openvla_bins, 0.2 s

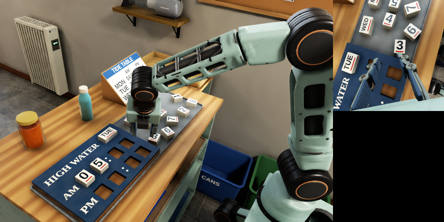R -80 69 820, -10 48 87, 99 7 7, 47. Base. Camera 638, 9 -81 -58

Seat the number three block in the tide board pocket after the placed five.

147 122 147 121 161 152 87 128 128 128
